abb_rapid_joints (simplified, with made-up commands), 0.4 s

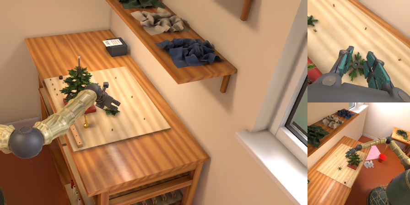R joints 99 31 76 94 -101 -38 -155, 901 55 880, 49 51 -71, 72 -70 0, 39. Torso joints 514. Camera 699 -1456 2084, 21 77 -61, 98 -18 12
MoveAbsJ [98.7,31.0,76.0,94.0,-100.7,-37.9,-154.7], v10, fine, tool0;
g_MoveTo 39.0;
Set_torso [514.2];

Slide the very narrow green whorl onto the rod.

MoveAbsJ [98.3,30.9,75.4,94.0,-101.5,-37.2,-154.1], v30, fine, tool0;
